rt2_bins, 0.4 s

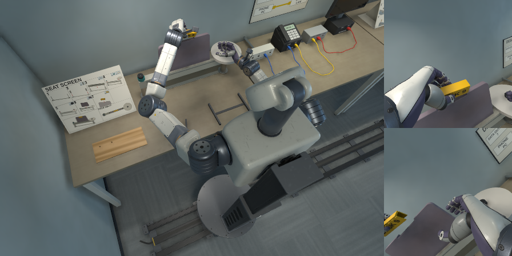R 699 -180 1077, 59 81 -7, 81 -58 4, 58, tips 15 11 124, 21 84 125, 4 83 125, -12 84 122, -27 86 110. L 760 3 1195, 32 -47 -82, -90 13 -43, 18, tips 15 -30 124, 21 -64 125, 4 -63 125, -12 -62 122, -28 -62 109. Base. Camera -176 378 1962, 45 -20 -87, -40 -92 1

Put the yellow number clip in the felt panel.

0 128 128 128 128 128 128 100 128 128 128 128 128 128 128 128 128 128 128 128 128 128 128 131 116 119 131 126 128 246 128 128 128 128 128 128 128 128 128 128 128 128 128 128 128 128 128 128
